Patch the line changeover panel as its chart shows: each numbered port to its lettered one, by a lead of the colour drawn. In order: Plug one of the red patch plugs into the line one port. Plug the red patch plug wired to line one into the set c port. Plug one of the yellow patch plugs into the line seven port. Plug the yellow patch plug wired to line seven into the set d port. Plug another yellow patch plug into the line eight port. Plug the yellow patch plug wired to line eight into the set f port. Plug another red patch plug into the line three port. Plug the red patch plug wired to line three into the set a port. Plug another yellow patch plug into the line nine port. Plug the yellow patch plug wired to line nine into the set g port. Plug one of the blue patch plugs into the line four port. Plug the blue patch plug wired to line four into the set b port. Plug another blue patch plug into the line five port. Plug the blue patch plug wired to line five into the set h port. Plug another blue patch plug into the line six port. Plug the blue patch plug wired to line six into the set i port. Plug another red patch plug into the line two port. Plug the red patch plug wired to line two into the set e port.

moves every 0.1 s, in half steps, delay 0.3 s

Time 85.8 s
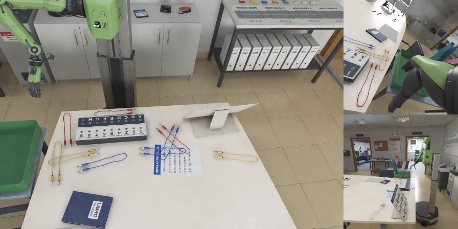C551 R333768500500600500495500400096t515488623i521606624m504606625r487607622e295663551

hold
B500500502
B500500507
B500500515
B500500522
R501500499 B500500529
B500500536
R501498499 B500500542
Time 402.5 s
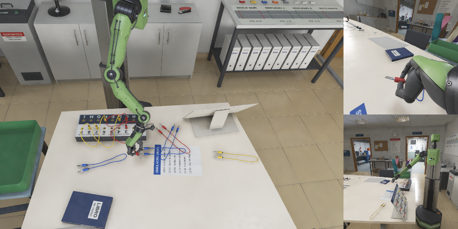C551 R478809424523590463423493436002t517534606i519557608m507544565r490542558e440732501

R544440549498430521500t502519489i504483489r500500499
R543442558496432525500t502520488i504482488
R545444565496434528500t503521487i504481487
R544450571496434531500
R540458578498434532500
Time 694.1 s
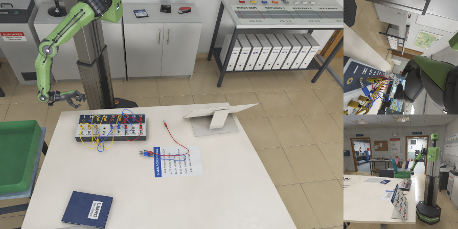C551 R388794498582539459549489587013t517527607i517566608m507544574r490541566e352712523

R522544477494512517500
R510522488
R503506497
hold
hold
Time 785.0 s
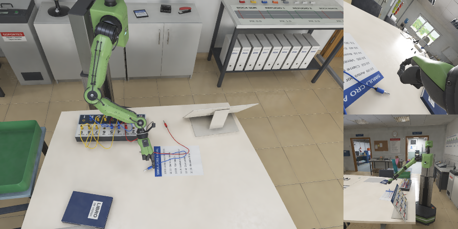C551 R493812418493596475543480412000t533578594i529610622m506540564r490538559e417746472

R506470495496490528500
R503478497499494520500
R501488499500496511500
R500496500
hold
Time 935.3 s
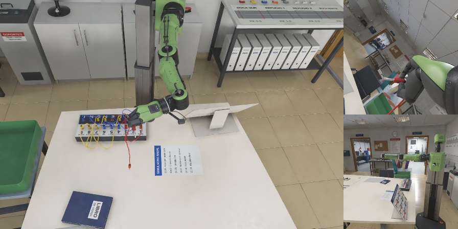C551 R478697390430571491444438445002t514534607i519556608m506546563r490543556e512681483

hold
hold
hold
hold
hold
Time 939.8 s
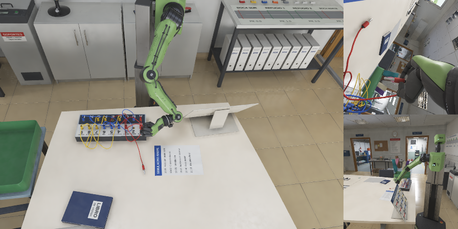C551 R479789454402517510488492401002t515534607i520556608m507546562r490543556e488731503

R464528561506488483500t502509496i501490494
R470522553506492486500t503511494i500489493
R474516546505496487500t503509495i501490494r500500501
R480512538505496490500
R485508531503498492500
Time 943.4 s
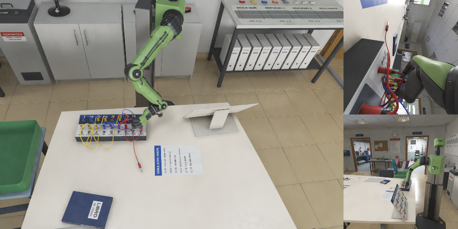C551 R463812480410544499493484402002t516534607i518556608m507545562r490543556e465735513

hold
R499500501
hold
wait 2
R499502501
hold
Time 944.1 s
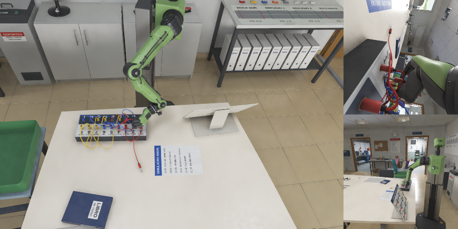C551 R464813480411545498496488401002t516534607i518556608m507545562r490543556e465734513

R500500500
hold
hold
R500504500500500500500
R500506500500502500500
R500506500
R500506500500502500500
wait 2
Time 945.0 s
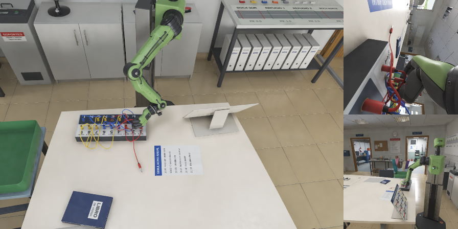C551 R463814480411545499495488401002t516534607i518556608m507545562r490543556e465734514

R500500500
hold
hold
R500502500500502500500
R500506500
R500510500499504499500
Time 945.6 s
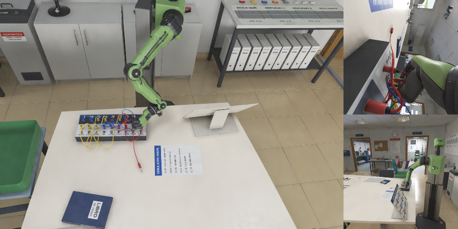C551 R464815480411545499495488401002t516534607i518556608m507545562r490543556e465735514

R501514501499506499500
R501518501500506500500
R500520500500506500500t503513493i502487493m500500501
R500520500500508500500t504515491i503486491
R500522500500506500500t504517491i502484490
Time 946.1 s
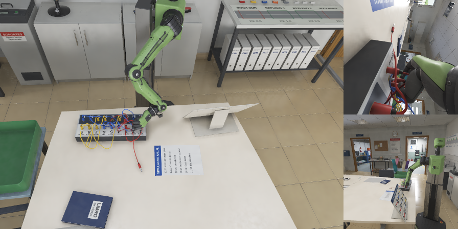C551 R464817480411546502491487401002t516534607i518556608m507545562r490543556e466738515

R500520500501506499500t505518490i501482488
R501518499t506520488i503480486
R501516499503504500500t507521488i504479486
R500514497t507520488
hold
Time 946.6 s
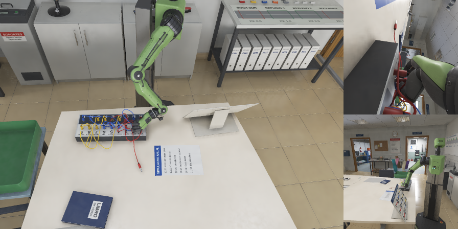C551 R464821480411546508485486402001t513535605i519557608m506545563r490543556e469742517

hold
hold
hold
hold
hold
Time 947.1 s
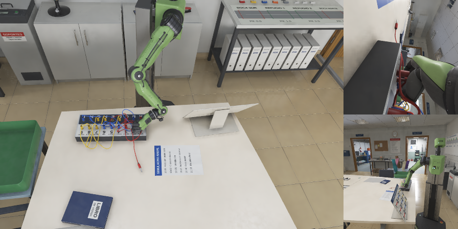C551 R463823480412546509483486402000t512536604i518557608m506545564r490543556e470744518

R500504497t508515492i504482489m501499500r500499501
R500502497503500503500t507505498i502494495m501500502r500498505
Rt505494501i499506499m500499505r500498508
Rt505492502i499508500m500499508r500500507
R502494496t504491503i498509501m500499509r500499505
R500490497t503492502i499505501m501498507r500499503
R500488497498498504500t503494501i500501500m501499507
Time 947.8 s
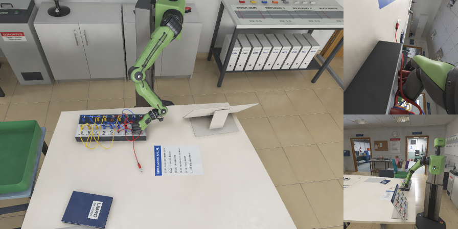C551 R464824481412547509483487402004t515534604i518561607m506545567r490541562e469744518

R510474496497498506500
R523456495496494507500t500498500
R540434496494488505500m500501499
R548416496493480504500t499500500m500500497
R544414497493470498500t499502500m500500497
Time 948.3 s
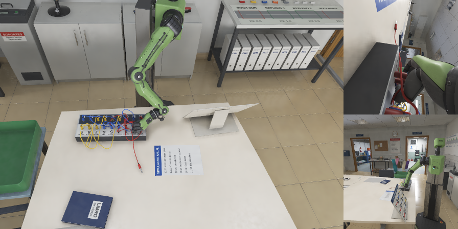C551 R466820480411545508485486402016t519524607i517567608m507543578r490540566e470743517

R534422498496464493500t499503500
R524440499499468493500
R518456502500476494500
R510476502500486497500
R503492500
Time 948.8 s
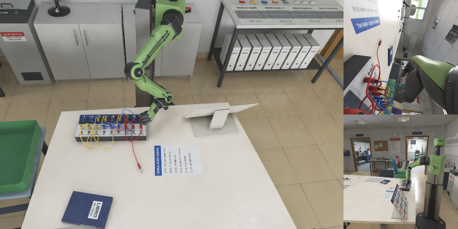C551 R476799478413546483509481402014t518526607i517567607m507544575r490540566e468727506

hold
hold
R512496486501494504500
R528488468500488508500
R543478449500482514500
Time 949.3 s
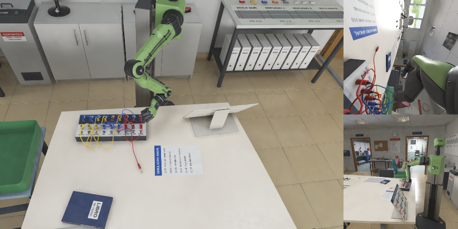C551 R478795478416548475517480403014t518526607i517567607m507544575r490540566e469719501

R553470437497478517500
R562462428493476512500
R566462427484478504500
R556474442478488479500
R544488462472500455500
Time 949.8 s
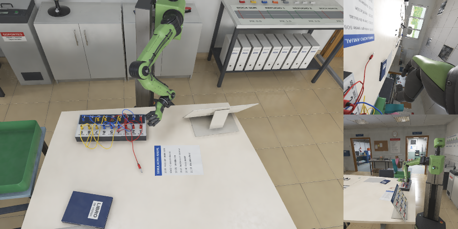C551 R489789465416539463533482407014t518526607i517567607m507544575r490540566e476716496

R532494476472506444500
R523498487472506441500
R511498495474508443500
R501496499473508445500
R489494502475510453500
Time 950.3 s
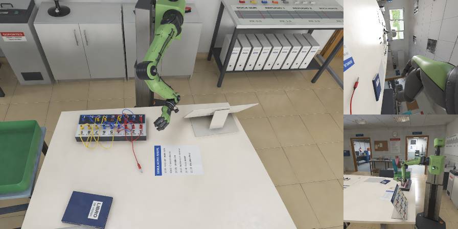C551 R502785453432553449525452416014t518527607i517567607m507544575r490540566e486711490

R479492506476510462500
R474492508481508474500
R477492508486506483500
R489496505
R497498503499502499500
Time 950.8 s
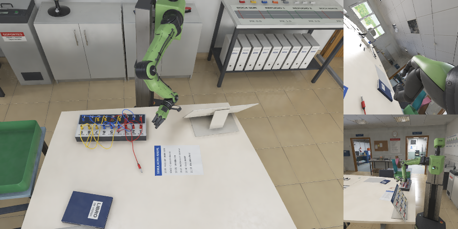C551 R501785453454565440492429430014t518527607i517567607m507544575r490540566e485711490

R500500500
R500500500500500500500
hold
B500500499
B500500489
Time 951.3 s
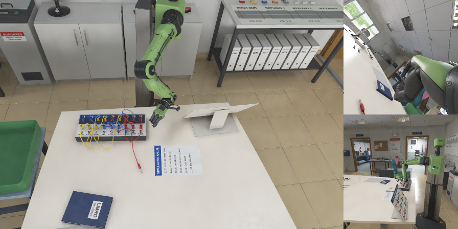C551 R499784453456565438486427433014t518527607i517567607m507544575r490540566e484711491

B500500472
R497500500 B500500455
B500500445
R496500501 B500500445
B500500453
B500500469
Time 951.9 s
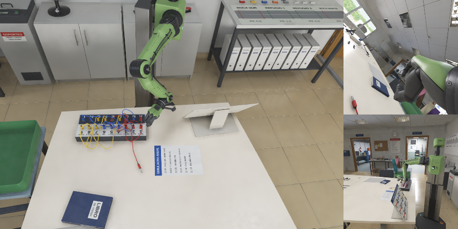C551 R487784454451565441482427435014t518527607i517567607m507544575r490540566e475711492

B500500487
R506498497
hold
hold
R499500501
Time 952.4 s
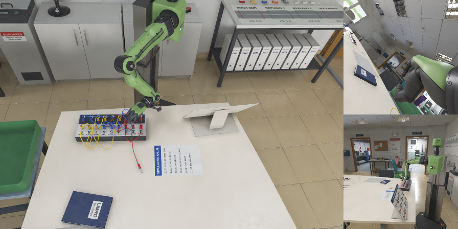C551 R463784458444565449472427438014t518527607i517567607m507544575r490540566e458710498

hold
hold
R503500497499500499500
R509502478495500494500
R514508454489502486500
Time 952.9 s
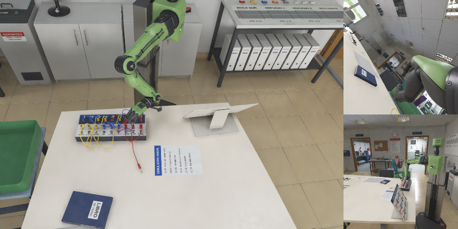C551 R464784458444565449473427438014t518527607i517567607m507544575r490540566e458710498

R519522427487502471500
R521540409489502459500
R523556402492502445500
R521568409494502435500
R518580434497504429500
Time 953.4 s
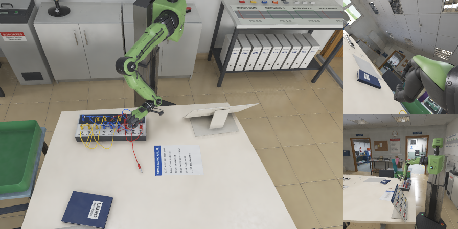C551 R467786448451568445463427443014t518527607i517567607m507544575r490540566e459713497

R511590465502506429500
R501594499506508437500
R492590524507510446500
R491570531507508461500
R495548527506506475500
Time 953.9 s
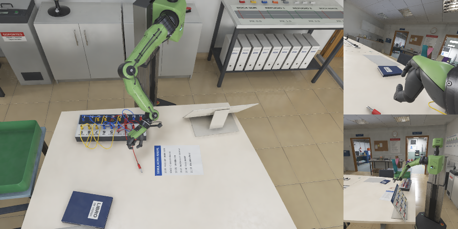C551 R474807427493582443425458448014t518527607i517567607m507544575r490540566e460724502

R497526517
hold
R501502501500500500500
hold
hold
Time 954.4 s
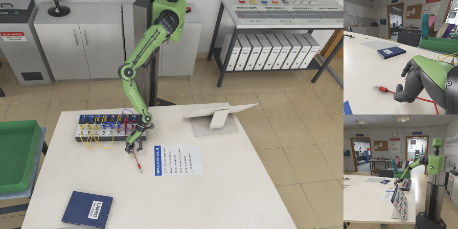C551 R473823433516584448413487453014t518527607i517567607m507544575r490540566e457732508

R499508501e500508500
R499520501e500520500
R500526500e500526500
R500518500
hold
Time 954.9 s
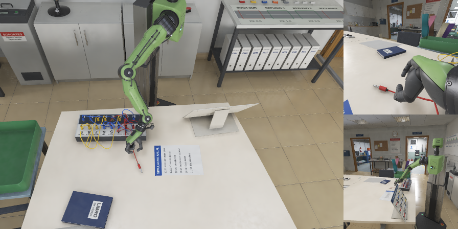C551 R473824433516584448413488453014t518527607i517567607m507544575r490540566e457733508

hold
hold
hold
R501502499499500499500
R506508489500500492500
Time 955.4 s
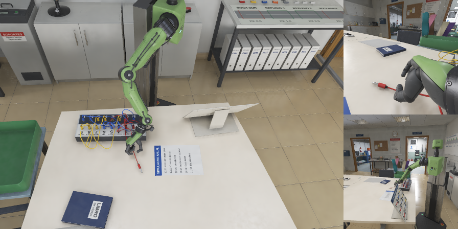C551 R473828433516584448413488453014t518527607i517567607m507544575r490540566e457737508

R512516478500500486500
R517522468500502486500
R520526462500502489500
R518524467502502493500
R515518472
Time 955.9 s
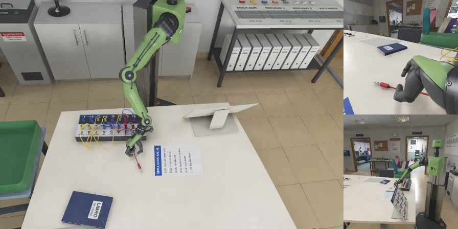C551 R475829431521583448412493453014t518527607i517567607m507544575r490540566e459739509

R512514478
R510510482501500501500
R507512488501502501500
R506512489503502500500
R505512490
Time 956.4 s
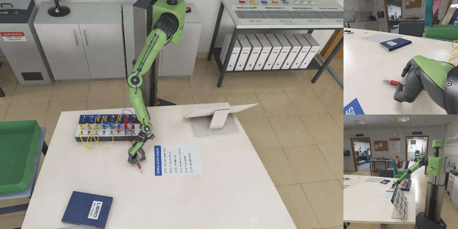C551 R479835422525582449411498454014t518527607i517567607m507544575r490540566e469749509

R503514494501500499500
R503516497501500499500
R501514499503500500500
R501508499
hold
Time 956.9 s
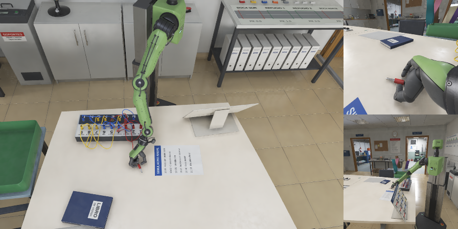C551 R481839419525583450411500454014t518527607i517567607m507544575r490540566e477753509

hold
Rt499502499i500497499m500500499r500500499
Rt500505498i501495498m500500497r500500497
Rt500506498i501494498
Rm500500497r500500497
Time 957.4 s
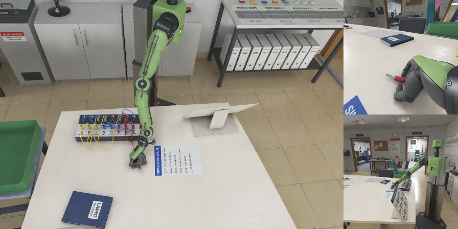C551 R481841419525584452411500454013t518527606i518567607m507543574r490540566e480754509

Rt500503500i500497500m500500497r500500497
Rm500500497r500500497
Rm500500497r500500497
Rt500502500i500498500m500500497r500501497
R500500500500500500500i500497500m500500497
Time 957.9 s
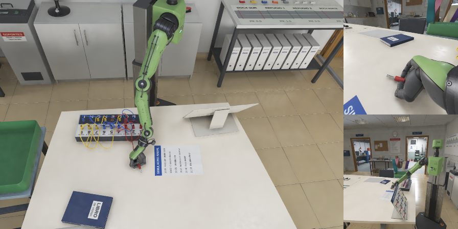C551 R481841419525584452411500454004t518533605i518561605m507544570r490540562e480754509

R500498500t500503499m500500497r500501497
Ri500497500m500500497
Rt500503499m500501498r500501498
R499498499t500502500i500498500
Rt500501500i500499500m500501501r500500501
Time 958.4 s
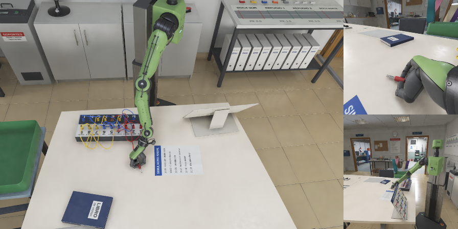C551 R481841419525584452411500454002t518534605i518559606m507544565r490541558e480754509

Rm500500503r500500503
Rr500499503
Rm500499503
Rt501504499i501496499r500499502
Rt501507497i501493497m499500500r500501500
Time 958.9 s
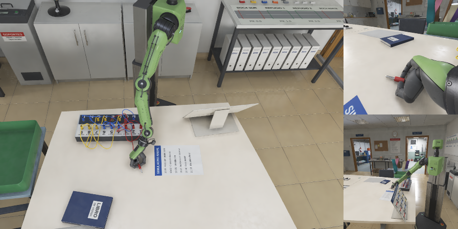C551 R481841419525584452411500454003t518534606i518559607m507545565r490542557e480754509

Rt501509496i502491496m500501498r500501498
Rt501509496m500500497
Ri502491496m500500497r500501497
Rm500501498
Rt501509496
